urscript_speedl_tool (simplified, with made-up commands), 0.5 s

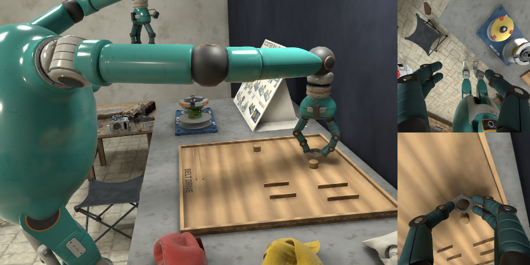R 291 397 916, 0 100 0, 92 0 -39, 32, tips 0 -26 145, 12 23 146, -12 23 146. L -224 157 1464, -2 100 0, 67 1 -75, 79, tips 0 49 146, 12 -48 147, -12 -48 147. Base. Camera 441, -2 34 94, 100 7 0

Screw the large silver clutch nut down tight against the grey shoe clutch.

right: speedl(in_tool([0.091, -0.198, -0.053, 0.02, 0.00, -0.67]), a=5)
right: rq_move(220)
right: set_thumb([0.000, 0.000, 0.000])
right: set_index([0.000, 0.000, 0.000])
right: set_middle([0.000, 0.000, 0.000])
left: speedl(in_tool([0.000, 0.000, 0.000, 0.00, 0.00, 0.00]), a=5)
left: rq_move(94)
left: set_thumb([0.000, 0.000, 0.000])
left: set_index([0.000, 0.000, 0.000])
left: set_middle([0.000, 0.000, 0.000])
set_base([0.000, 0.000, 0.000])
